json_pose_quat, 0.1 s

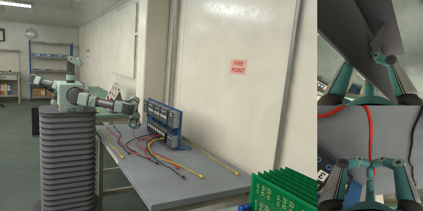R 520 -115 64, 11 6 -99, -49 87 0, 4, tips 0 -8 134, 8 6 133, -10 5 128. L -64 678 51, -2 25 -97, 3 -97 -25, 0, tips 0 7 146, 5 -6 146, -4 -6 145. Base. Camera -179 -2113 650, 40 90 -18, 91 -40 6
{"right": {"position": [0.520, -0.115, 0.064], "rotation": [0.059, -0.251, 0.966, 0.017], "gripper": 0.004, "thumb": [0.000, -0.008, 0.134], "index": [0.008, 0.006, 0.133], "middle": [-0.010, 0.005, 0.128]}, "left": {"position": [-0.064, 0.678, 0.051], "rotation": [0.128, -0.992, -0.017, 0.006], "gripper": 0.000, "thumb": [0.000, 0.007, 0.146], "index": [0.005, -0.006, 0.146], "middle": [-0.004, -0.006, 0.145]}, "base": [0.000, 0.000, 0.000]}

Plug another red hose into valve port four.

{"right": {"position": [0.515, -0.078, 0.057], "rotation": [0.056, -0.342, 0.938, 0.023], "gripper": 0.000, "thumb": [0.000, 0.001, 0.127], "index": [-0.003, -0.002, 0.125], "middle": [-0.009, 0.005, 0.128]}, "left": {"position": [-0.064, 0.677, 0.055], "rotation": [0.129, -0.991, -0.017, 0.006], "gripper": 0.057, "thumb": [0.000, -0.031, 0.114], "index": [-0.035, 0.021, 0.097], "middle": [0.034, 0.020, 0.099]}}
